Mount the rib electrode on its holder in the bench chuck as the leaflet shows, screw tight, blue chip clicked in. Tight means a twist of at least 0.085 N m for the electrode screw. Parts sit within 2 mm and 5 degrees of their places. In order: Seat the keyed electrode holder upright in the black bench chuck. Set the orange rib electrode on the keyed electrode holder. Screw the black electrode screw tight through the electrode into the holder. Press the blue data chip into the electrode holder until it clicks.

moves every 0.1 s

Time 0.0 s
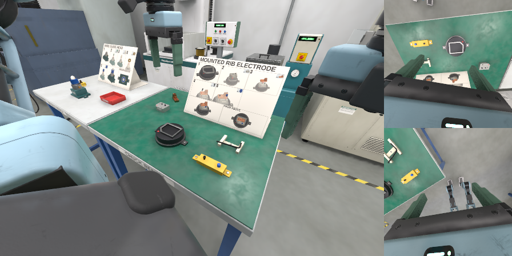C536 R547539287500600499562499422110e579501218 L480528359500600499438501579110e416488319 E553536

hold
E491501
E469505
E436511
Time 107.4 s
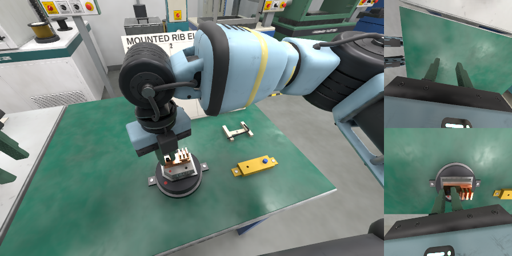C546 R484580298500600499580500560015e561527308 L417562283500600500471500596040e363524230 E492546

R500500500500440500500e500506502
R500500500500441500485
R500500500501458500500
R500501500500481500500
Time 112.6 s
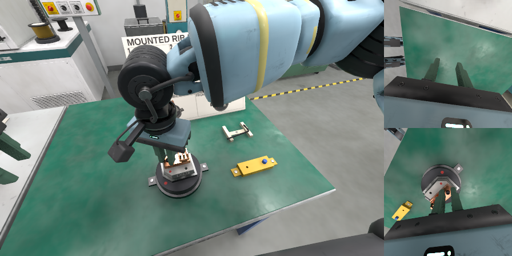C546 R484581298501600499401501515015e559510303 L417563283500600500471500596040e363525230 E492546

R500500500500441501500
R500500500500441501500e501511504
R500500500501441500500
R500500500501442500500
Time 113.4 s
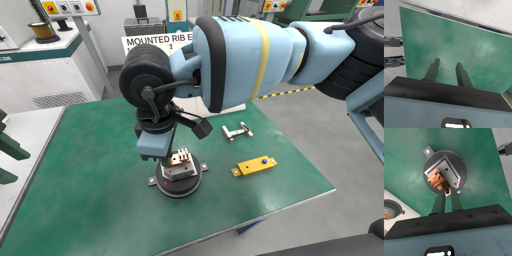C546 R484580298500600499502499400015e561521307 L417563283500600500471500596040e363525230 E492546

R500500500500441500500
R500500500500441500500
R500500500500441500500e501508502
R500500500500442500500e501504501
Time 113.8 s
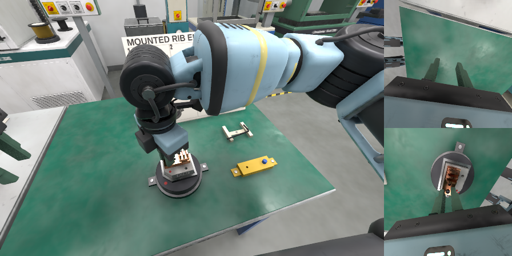C546 R484580298500600499578499437015e561525308 L417564283500600500471500596040e363525230 E492546

R500500500500444500500e501500500
R500500500500445500500
R500499500501444500500
R500500500500442500500e500505501
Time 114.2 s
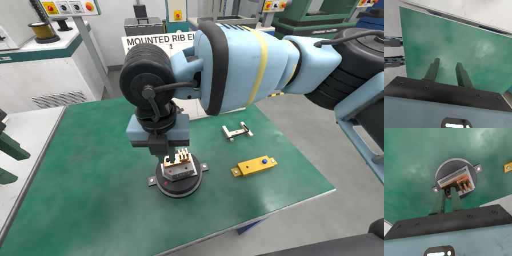C546 R484580298500600500599500515015e561527308 L417563283500600500471500596040e363525230 E492546

R500500500500441500500
R500500500500450500485
R500500500500472500500
hold
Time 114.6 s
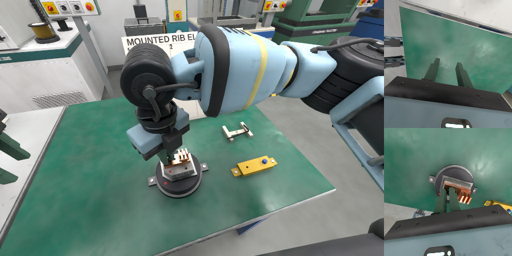C546 R484580298500600499568500574008e561529308 L417563283500600500471500596040e363525230 E492546

hold
R499500500500510500500
R499500500500532500500
R499500500500550500500
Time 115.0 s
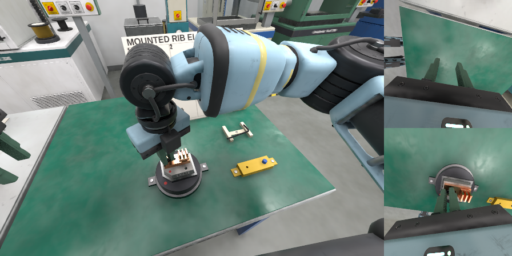C546 R484580298500600499581500559008e560528308 L417563283500600500471500596040e363525230 E492546

R499500500500557500500e501489498
R500500500500558500500
R500500500500559500500
R500500500500559500500
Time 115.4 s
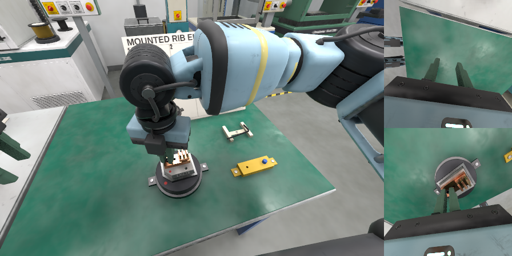C546 R484580298500600499597499477008e561525308 L417563283500600500471500596040e363525230 E492546

R500500500500559500500e500488497
R500500500500558500500
R500500500500559500500
R500500500500559500500
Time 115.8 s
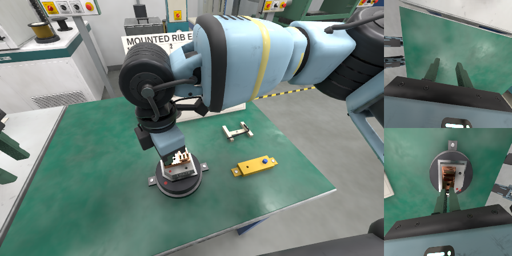C546 R484580298500600499545499411008e561520307 L417563283500600500471500596040e363525230 E492546

R500500499500558500500
R500499499500558500500e500486496
R500499499500559500500
R500499499500559500500
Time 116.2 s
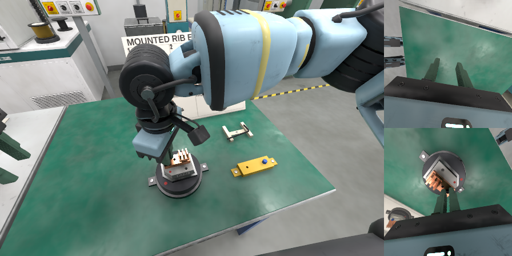C546 R484580299500600500461500408008e561515305 L417563283500600500471500596040e363525230 E492546

R500499499499559500500e498487495
R499499499499558500500
R499499499500559500500
R500500500500500500500
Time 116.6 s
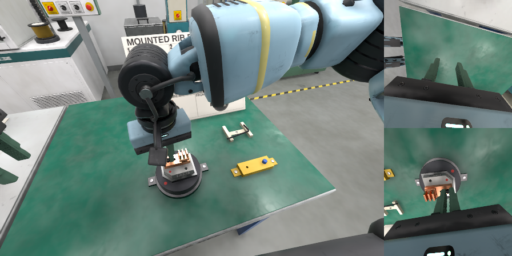C546 R484580299501600500405500470008e560510303 L417563283500600500471500596040e363525230 E492546

hold
hold
hold
hold
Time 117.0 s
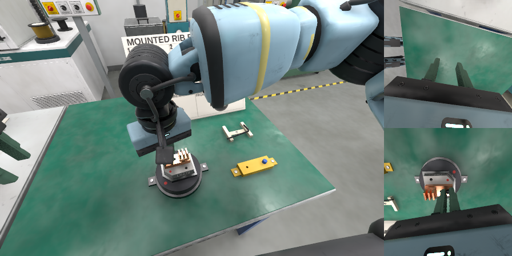C546 R484580299501600499413500450008e560512304 L417563283500600500471500596040e363525230 E492546

R499500500500504500500
R499500500500524500500e498491496
R500500500500546500500
R500500499500557500500
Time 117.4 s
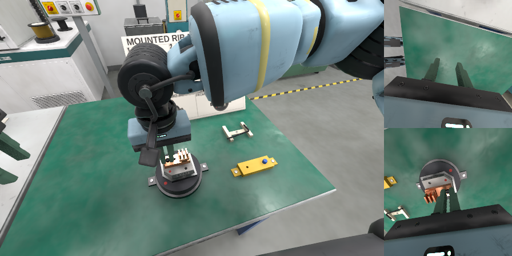C546 R484580299501600499402500482009e559509302 L417563283500600500471500596040e363525230 E492546

R500500499500555500510
R500500500500535500507
R500499501500513500500
R500500500
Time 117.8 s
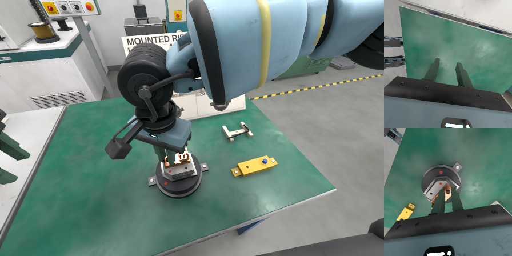C546 R484580299501600500406501534016e559505301 L417563283500600500471500596040e363525230 E492546

hold
hold
hold
R500493500500490500500
R500486500500478500500
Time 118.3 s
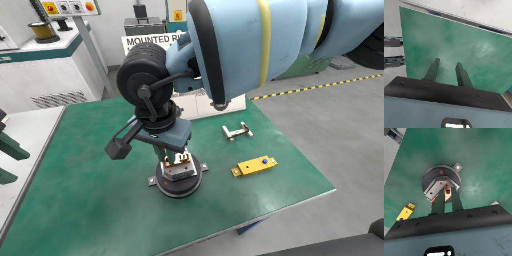C546 R484579298501600499404501529016e559505301 L417563283500600500471500596040e363525230 E492546

R501478500500465500500e505499500
R504474501500454500513e508499500
R512478502500448500500e516503502
R523488502500446500500e525509504
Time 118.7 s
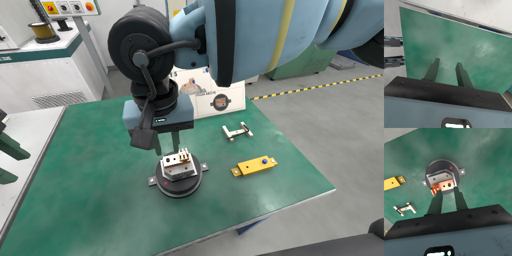C546 R486570299501600499406500467029e563506301 L417563283500600500471500596040e363525230 E492546

R533497504500444500500e534514505
R540504505500443500500e541518504
R542506505500444500500e542518501
R542507505500445500500
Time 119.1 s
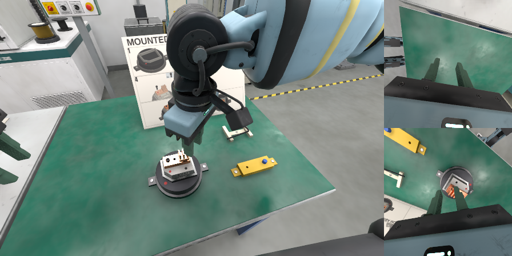C546 R502570301500600499461499408029e579513303 L417563283500600500471500596040e363525230 E492546

R541506505501446500500
R541507504501446499500
R540506504500447499500
R539506505500449499500
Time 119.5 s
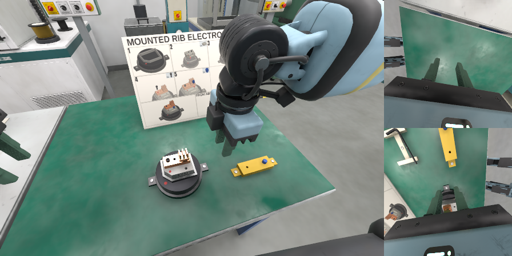C546 R519573303500600500538500408029e597522301 L417563283501600500471500596040e363525230 E492546

R538506505500450499500
R538506504500450499500
R537506504500451500500
R537507504500451500500e532513479
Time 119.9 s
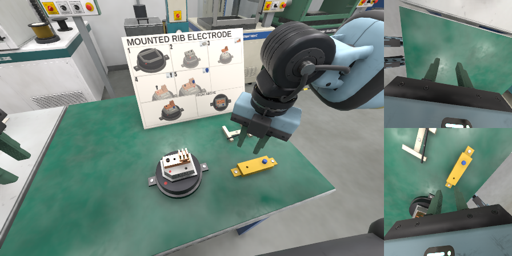C546 R536575305500600500590500457029e612530294 L417563283501600500471500596040e363525230 E492546

R535509504500453499500e529510479
R530512503501459499500
R524515502500467499500
R517518502500477499500
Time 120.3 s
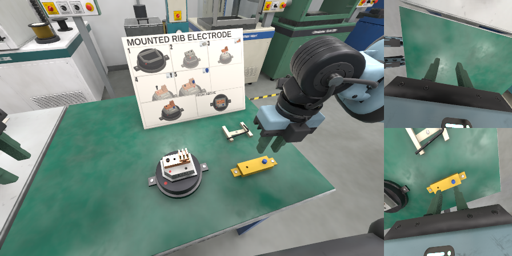C546 R549580307500600500599500516029e623535286 L417563283501600500471500596040e363525230 E492546

R511520502500486500500
R505519501500493500500
R502516500
R500509500500499500500
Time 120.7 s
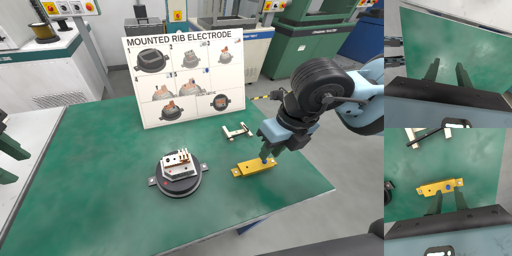C546 R552588307500600500595500530029e625539284 L417563283500600500471500596040e363525230 E492546

hold
hold
hold
hold
R501506499
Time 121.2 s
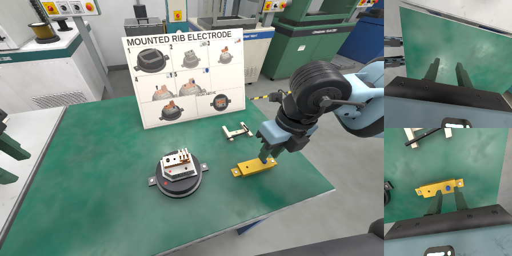C546 R552589307499600500595501530029e626539284 L417563283500600500471500596040e363525230 E492546

R501511497
R501513497
R500510499
R500507500
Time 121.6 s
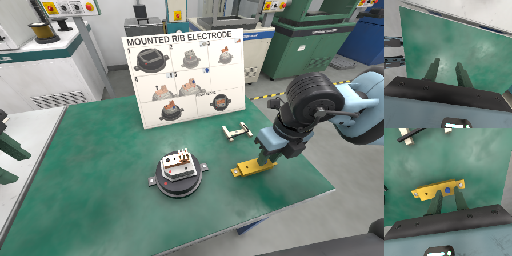C546 R552594307500600500595501530029e626541283 L417563283500600500471500596040e363525230 E492546

R500505500
hold
hold
R500500500500500500471
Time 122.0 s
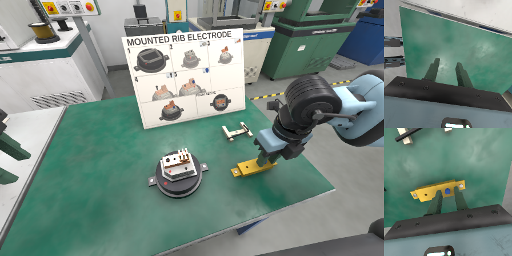C546 R552595307499600500595501530027e626542283 L417563283500600500471500596040e363525230 E492546

hold
hold
hold
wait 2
R500490500
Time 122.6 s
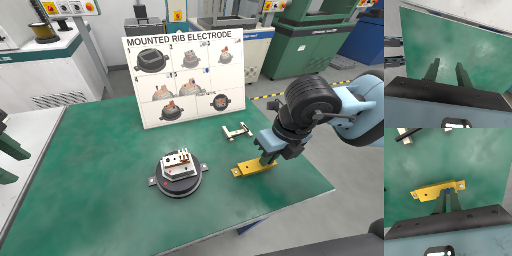C546 R552595307499600500595501530011e626542283 L417563283500600500471500596040e363525230 E492546

R500479500e498489501
R498467500e498484502
R494460499e493482506
R480461496e482481515
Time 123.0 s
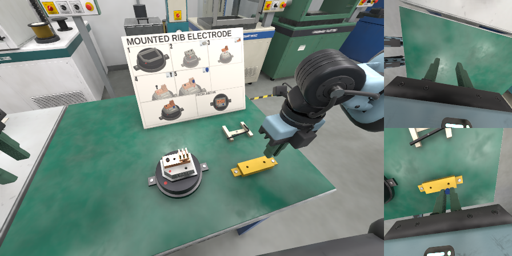C546 R551581306499600500595501530011e625536284 L417563283500600500471500596040e363525230 E492546

R463469493e469481526
R451481491e459484532
R446489490e453486532
R445493489e450488529
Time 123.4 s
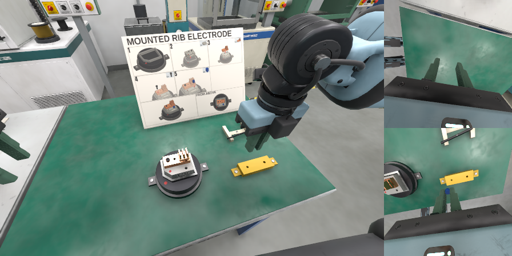C546 R532572303500600500595500530011e609529296 L417563283500600500471500596040e363525230 E492546

R445496489e447489525
R444496490e446489521
R446496490
R452499491
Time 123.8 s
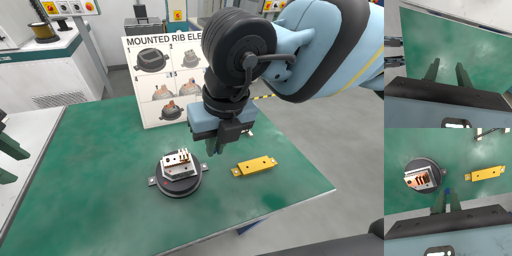C546 R509570298501600500595500530011e585524305 L417563283500600500471500596040e363525230 E492546

R460503492
R472510495
R484516497
R493518499
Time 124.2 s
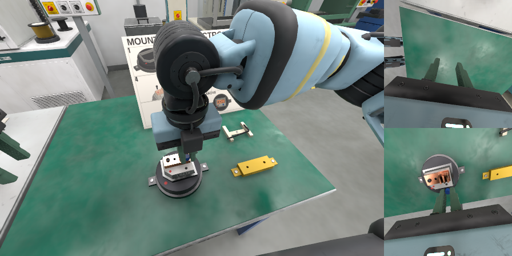C546 R496574295500600500595500530011e572525308 L417563283500600500471500596040e363525230 E492546

R498517500
R500511500
hold
hold
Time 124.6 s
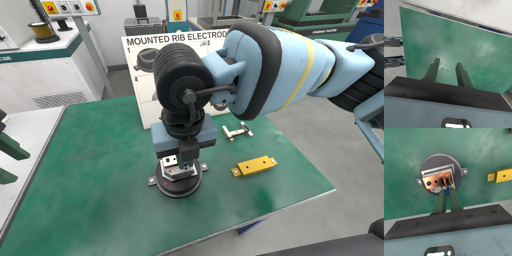C546 R495579295500600500595500530011e572528308 L417563283500600500471500596040e363525230 E492546

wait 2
R501503500
R501506500
R501507500500500499500e499500500
R500506500e500498500
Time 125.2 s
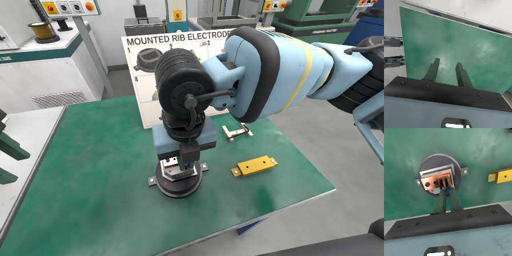C546 R496581295500600500595500530011e572528308 L417563283500600500471500596040e363525230 E492546

R500506500
R500506500
R500507500
R500508500
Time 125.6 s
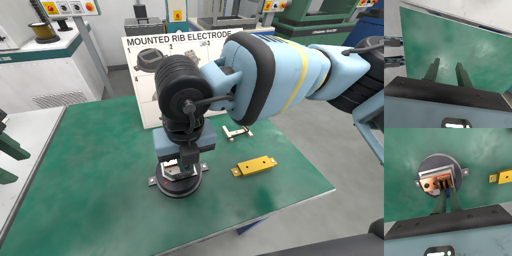C546 R496582295500600500595499530011e572529308 L417563283500600500471500596040e363525230 E492546

R500510500
R500511500
R500509500
hold
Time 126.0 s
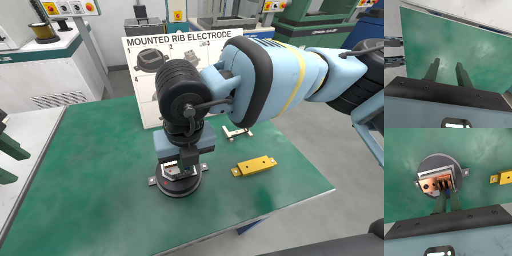C546 R496584295500600501595499530011e572529309 L417563283500600500471500596040e363525230 E492546

hold
R500506500
R500503500
R500501500
R500499500
L500500500
R500499500
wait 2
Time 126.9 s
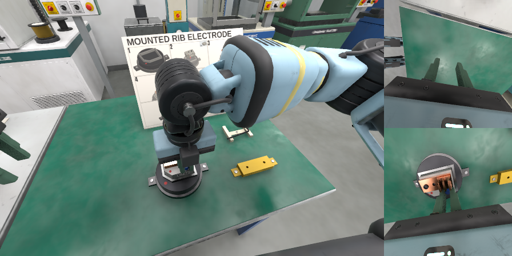C546 R496583295501600500595499530011e572529308 L417563283500600500471500596040e363525230 E492546

R500499500500500500512
hold
hold
hold
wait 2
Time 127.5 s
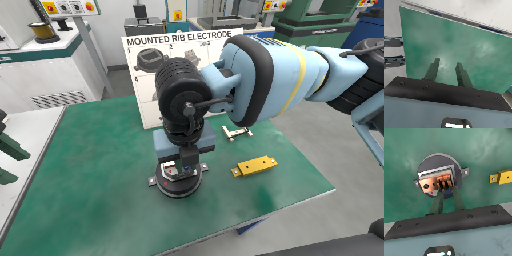C546 R496583295501600500595499530023e572529308 L417563283500600500471500596040e363525230 E492546

R500490500
R501479500
R503468500
R508463501
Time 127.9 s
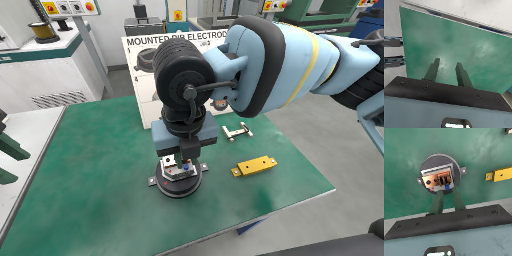C546 R496575295501600500595499530023e572525308 L417563283500600500471500596040e363525230 E492546

R524469505
R539481509e539492491
R545491511
R542494510500500501500
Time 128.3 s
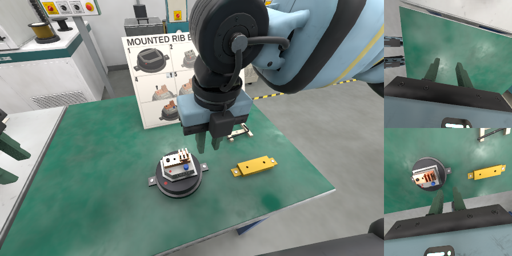C546 R510566298500600500595500530023e586522304 L417563283500600500471500596040e363525230 E492546

R531496507
R520497505
R510499502
hold
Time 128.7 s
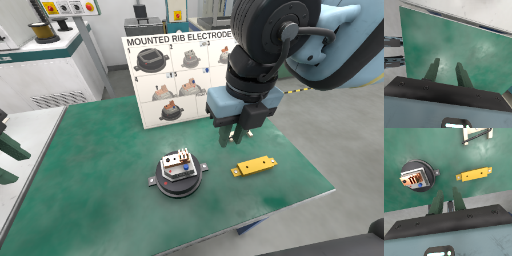C546 R520564301499600500595501530023e596524301 L417563283500600500471500596040e363525230 E492546

hold
hold
hold
hold
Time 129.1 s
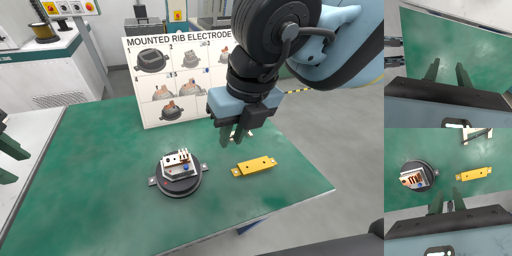C546 R520564301500600500595500530023e596524301 L417563283500600500471500596040e363525230 E492546

hold
hold
hold
hold
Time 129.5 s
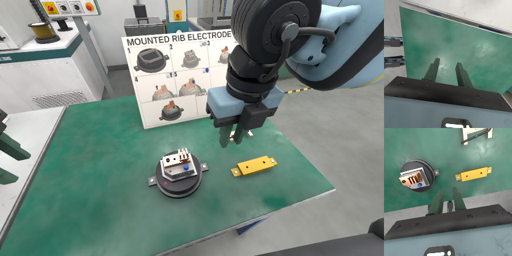C546 R520564301500600500595500530023e596524301 L417563283500600500471500596040e363525230 E492546

done
